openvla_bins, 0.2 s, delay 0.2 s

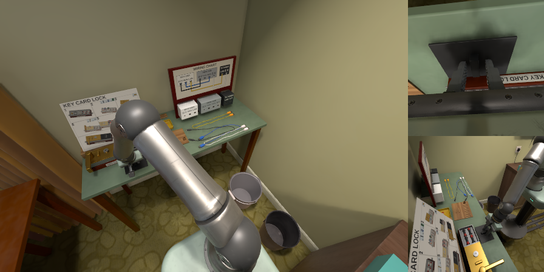R -389 149 865, -20 36 91, -89 33 -32, 30. Camera 1532, 0 -70 -72

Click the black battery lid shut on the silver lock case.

128 128 128 128 128 128 70
